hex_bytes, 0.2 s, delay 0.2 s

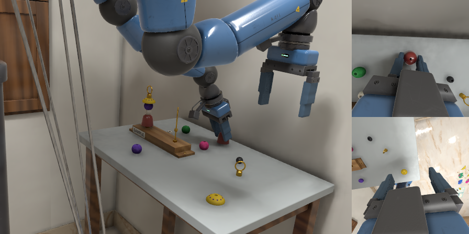R 250 177 762, 0 100 0, 63 0 -77, 94. L 188 375 1118, 38 90 23, 51 0 -86, 36. Base. Camera 411, 2 28 96, 100 -9 0

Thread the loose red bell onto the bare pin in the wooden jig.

8008008008008008000008658765EB7E47FE83CA92800800800
